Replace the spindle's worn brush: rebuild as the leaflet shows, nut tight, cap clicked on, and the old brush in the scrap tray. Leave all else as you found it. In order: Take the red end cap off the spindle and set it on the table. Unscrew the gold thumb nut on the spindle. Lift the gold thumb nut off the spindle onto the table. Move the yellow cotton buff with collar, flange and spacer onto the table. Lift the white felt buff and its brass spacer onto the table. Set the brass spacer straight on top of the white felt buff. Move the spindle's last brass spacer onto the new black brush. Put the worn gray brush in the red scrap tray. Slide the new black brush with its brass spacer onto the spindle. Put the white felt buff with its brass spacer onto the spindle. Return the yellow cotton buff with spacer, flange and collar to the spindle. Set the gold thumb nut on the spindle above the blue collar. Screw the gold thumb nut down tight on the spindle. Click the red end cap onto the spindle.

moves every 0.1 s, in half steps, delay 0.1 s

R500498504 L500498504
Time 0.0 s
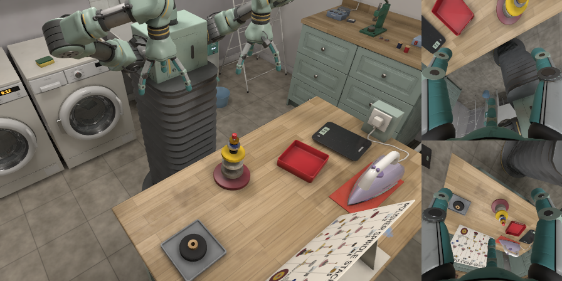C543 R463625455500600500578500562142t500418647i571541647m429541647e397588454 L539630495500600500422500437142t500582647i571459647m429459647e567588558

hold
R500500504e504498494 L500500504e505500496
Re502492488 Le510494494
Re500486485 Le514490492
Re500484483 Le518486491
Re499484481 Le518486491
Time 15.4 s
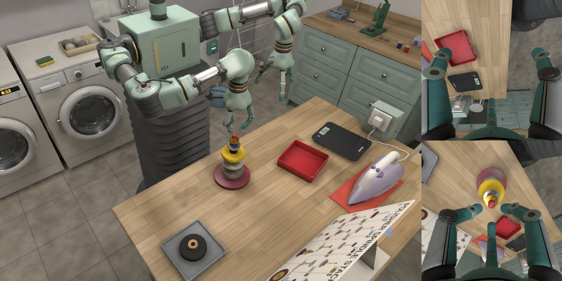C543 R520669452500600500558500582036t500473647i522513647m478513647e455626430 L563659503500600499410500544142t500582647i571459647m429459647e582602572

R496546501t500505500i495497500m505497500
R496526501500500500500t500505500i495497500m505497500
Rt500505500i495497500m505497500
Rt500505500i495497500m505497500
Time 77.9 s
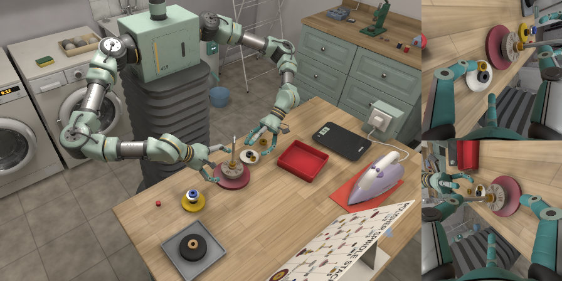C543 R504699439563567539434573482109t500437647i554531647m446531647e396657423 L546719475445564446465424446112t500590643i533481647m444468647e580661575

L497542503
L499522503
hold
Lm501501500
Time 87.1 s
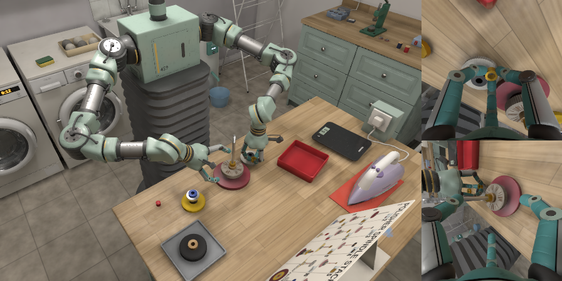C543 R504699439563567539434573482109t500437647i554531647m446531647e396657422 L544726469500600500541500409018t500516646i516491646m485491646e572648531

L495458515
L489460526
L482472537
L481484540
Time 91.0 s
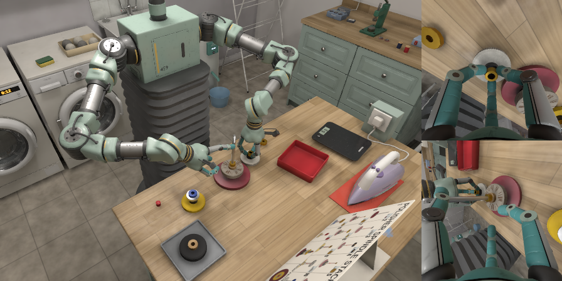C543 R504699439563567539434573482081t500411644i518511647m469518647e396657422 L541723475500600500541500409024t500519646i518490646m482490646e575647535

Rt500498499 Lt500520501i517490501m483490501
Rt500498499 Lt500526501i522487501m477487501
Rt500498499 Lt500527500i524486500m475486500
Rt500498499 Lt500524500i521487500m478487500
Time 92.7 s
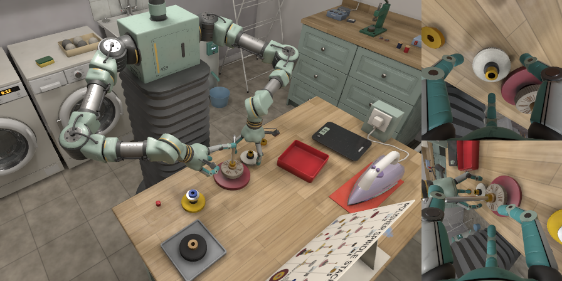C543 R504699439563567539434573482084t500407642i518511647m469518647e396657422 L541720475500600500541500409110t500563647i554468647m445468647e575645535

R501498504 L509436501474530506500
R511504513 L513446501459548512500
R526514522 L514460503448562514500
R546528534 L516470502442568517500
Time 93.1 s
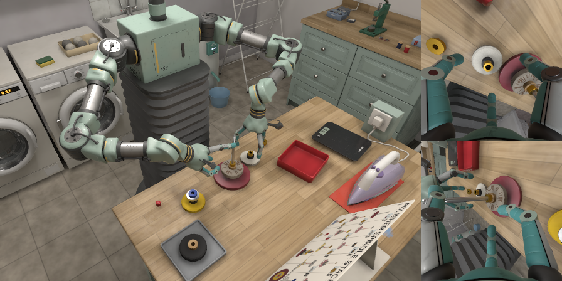C543 R505700440563567540434573482084t500407642i518511647m469518647e398658423 L543711474493598482520483403110t500563647i554468647m445468647e580642546

R559536539501500502500 L518474502440570517500
R562540542 L517474500440570517500
R556538538 L519476499440570517500
R542532531 L518478497442566517500
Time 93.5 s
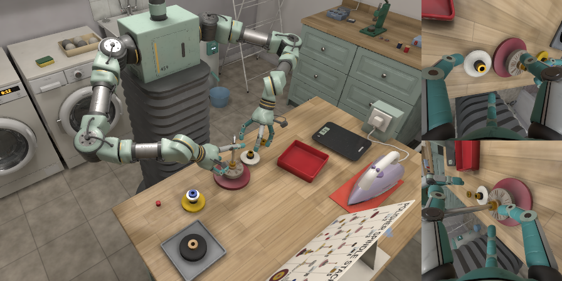C543 R515707446562567540433572483084t500407642i518511647m469518647e408663424 L545707473470585457484451414110t500563647i554468647m445468647e583647565

R533524523 L516478496446562515500
R524520518 L513480495451554513500
R521520515 L509482496461544509500
R513514512 L505488496473528507500
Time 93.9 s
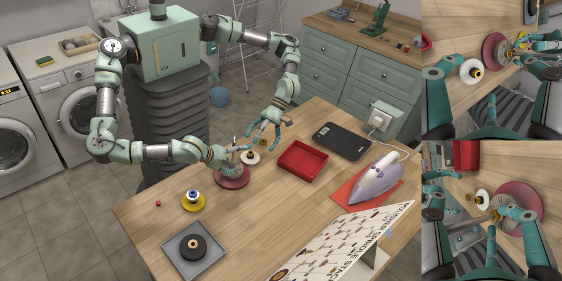C543 R521711450562567540433572483084t500407642i518511647m469518647e413666425 L547703472448568449465428440110t500563647i554468647m445468647e583652572

R507508508
L496496501494506502500
L496496501
hold
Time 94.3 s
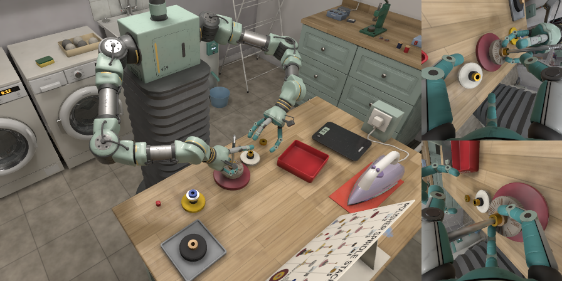C543 R522712451562567540433572483084t500407642i518511647m469518647e415666426 L548702472443564448462424448110t500563647i554468647m445468647e582654573

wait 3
L496498501
R496496500 L496500500
hold
hold
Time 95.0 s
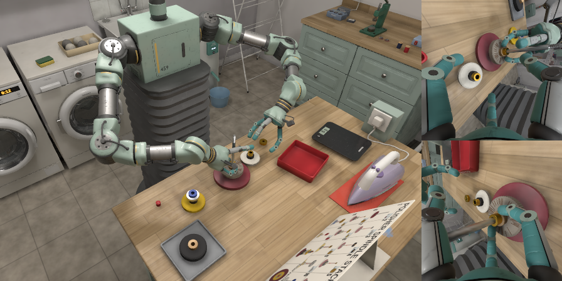C543 R522712451562567540433572483084t500407642i518511647m469518647e415666426 L547703472443564448462424448110t500563647i554468647m445468647e582654572

hold
Ri497498500m503498500
Rm503498501
L496496501
Ri497499500m503498500
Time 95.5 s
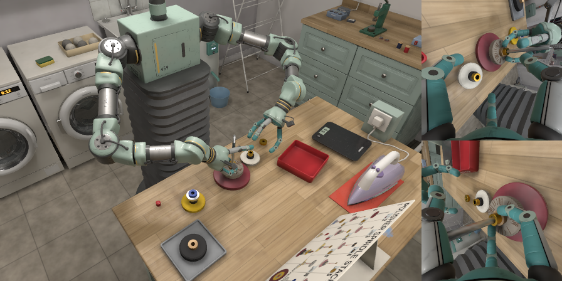C543 R522712450562567540433572483080t500407642i516509647m471516647e414666426 L547703472443564448462424448110t500563647i554468647m445468647e582654572

Ri497499500m504498500
Ri497499500m504498499
Ri498498500m504498499
Ri498498500m504498499
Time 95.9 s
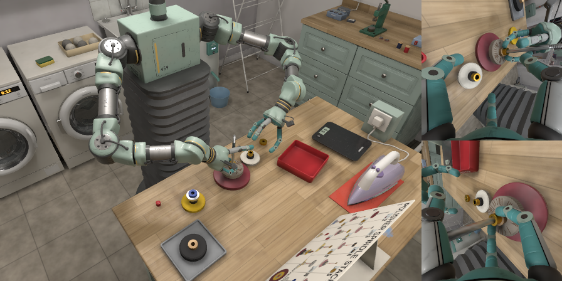C543 R522712450562567540433572483076t500407642i513508647m475514647e414666426 L547703472443564448462424448110t500563647i554468647m445468647e582654572

Ri498498500m504498500
Ri497499500
hold
Ri497500500m504498500
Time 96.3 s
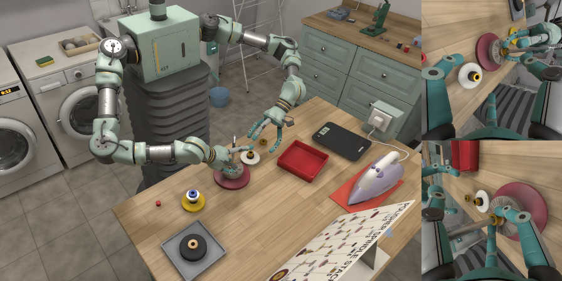C543 R522712450562567540433572483073t500407642i513507648m477513647e414666426 L547703472443564448462424448110t500563647i554468647m445468647e582654572

Ri496501500m505497499
R498494501m506497498
R499480503
R499458503i495501500m506497498
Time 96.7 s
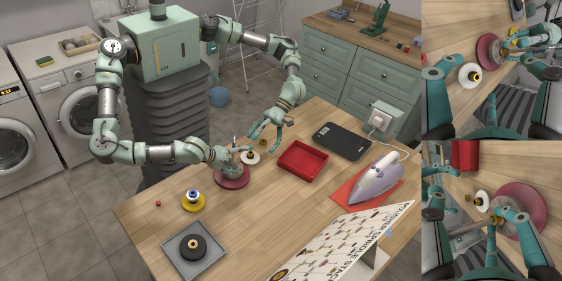C543 R522712450562567540433572483073t500407642i512507649m477513648e414666425 L547703472443564448462424448110t500563647i554468647m445468647e582654572

R498422501
R498390501
R498366501
R499358503
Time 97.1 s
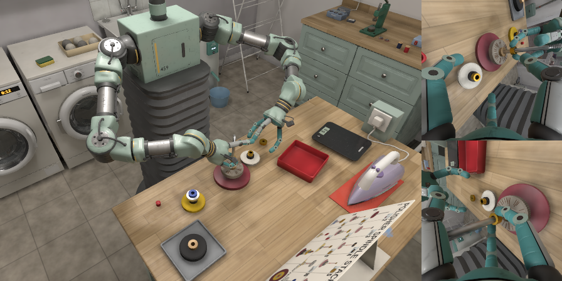C543 R522699450563567540433572483073t500407642i512508650m478512648e414658422 L547703472443564448462424447110t500563647i554468647m445468647e582654572

R499356503
R499360503
R498382501
R497410503
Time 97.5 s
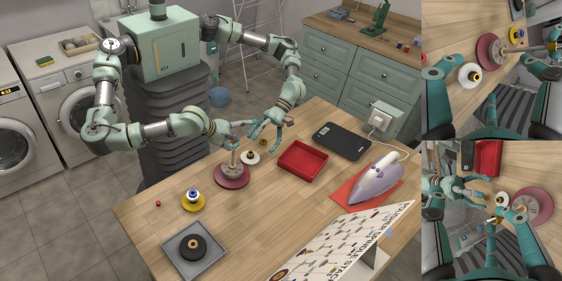C543 R522676450563567539433572483073t500407642i512508650m478512648e416645419 L547703472443564448462424448110t500563647i554468647m445468647e582654572

R497448503
hold
R498492501
hold
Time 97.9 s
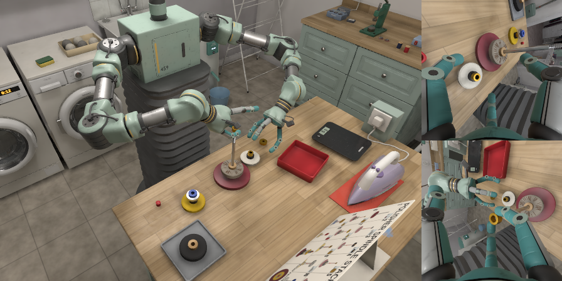C543 R522667451562567540433572483073t500407642i512508650m478512648e416642419 L547703472443564448462424448110t500563647i554468647m445468647e582654572

hold
R490492487500502500500 L486498493
R482488471500508500500 L475496480
R467496438499516498500 L455496462
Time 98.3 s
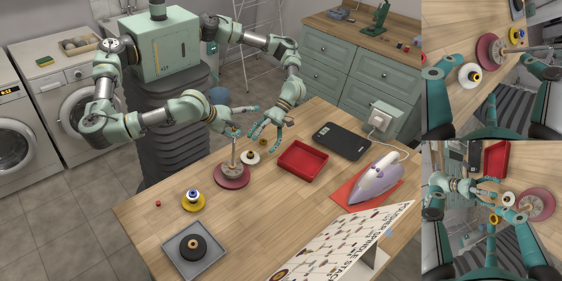C543 R522667449563567540433572483073t500407642i512508650m478512648e415641418 L547703471443564448462424447110t500563647i554468647m445468647e582654571

R452510411499524498500 L444496451
R442528392500528500500 L442498452
R440538386500530500500 L453498463
R443550389500528500500 L472498479
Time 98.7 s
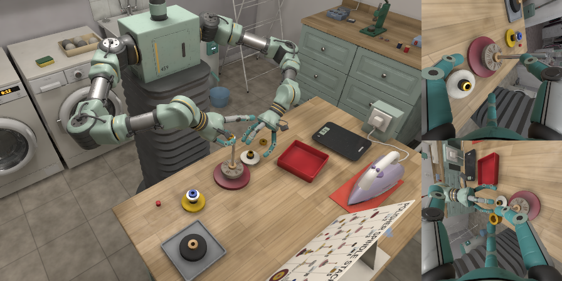C543 R515669434568567531432573492073t500407642i512508650m478512648e404643418 L538703463443564448462424447110t500563647i554468647m445468647e581656563

R447556394500528500500
R448558396500528500500
R449560398500528500500
R448560396500528500500
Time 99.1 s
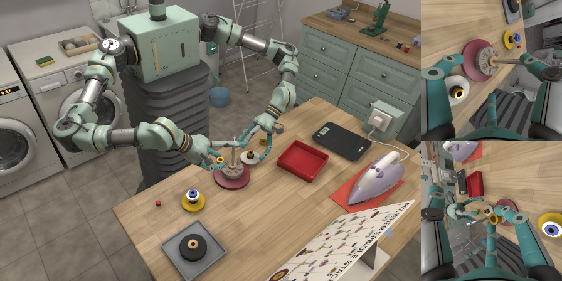C543 R506679415572567520431573504073t500407642i512508650m478512648e394647420 L536703461443564448462424447110t500563647i554468647m445468647e581656562

R448562396498528501500
R448562396498530501500
R449566398498530501500
R449570400500528500500
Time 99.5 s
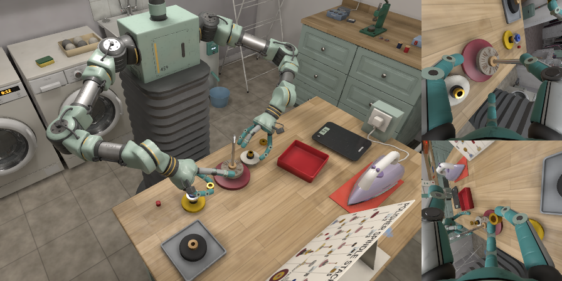C543 R497690397574567508433572515073t500407642i512508650m478512648e389651422 L536703461443564448462424447110t500563647i554468647m445468647e581656562

R451572403500526500500
R454574406499526498500
R456574412497524499500
R464564430498520501500
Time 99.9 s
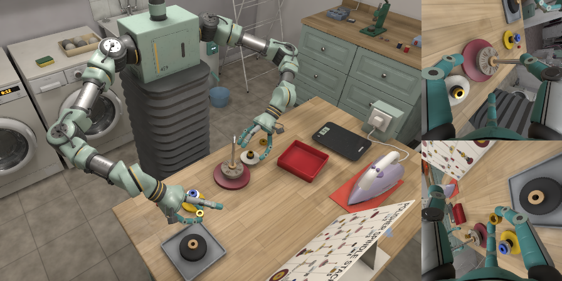C543 R489702380574567496436573525073t500407642i512508650m478512648e388657424 L536703461443564448462424447110t500563647i554468647m445468647e581656562

R473546448498514501500
R485524474
R494510490
hold
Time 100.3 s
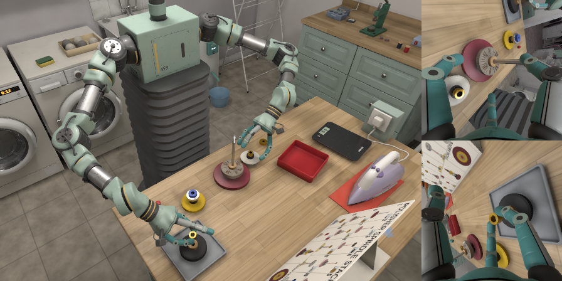C543 R485711371574567491438573530073t500407642i512508650m478512648e390660425 L536703461443564448462424447110t500563647i554468647m445468647e581656562

hold
R499496503500502500500
hold
hold
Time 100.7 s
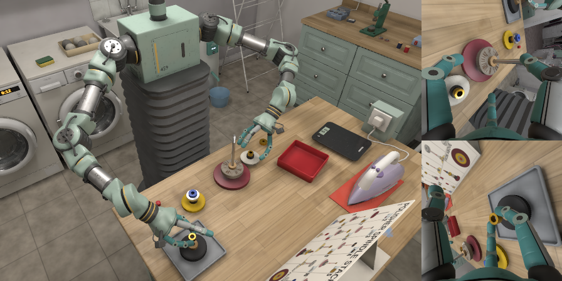C543 R485711370574567490438573530073t500407642i512508650m478512648e390660425 L536703461443564448462424447110t500563647i554468647m445468647e581656562

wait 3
R500496506 L499496503
R502496506 L500496504
hold
hold
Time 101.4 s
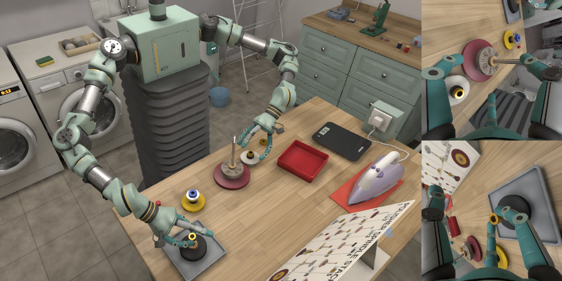C543 R485711371574567490438573530073t500407642i512508650m478512648e390660425 L536703462443564448462424447110t500563647i554468647m445468647e581656562

hold
R498510505494500500500
R498522505487500499500
R496534506480500499500
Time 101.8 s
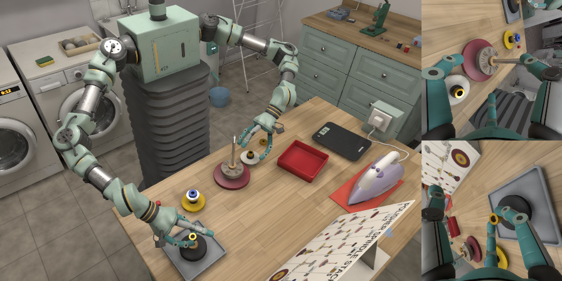C543 R485712371574567488438573528073t500407642i512508650m478512648e389661425 L536703462443564448462424447110t500563647i554468647m445468647e581656562

R498534505482500498500
R500528504
R499522503494500500500
R499512503
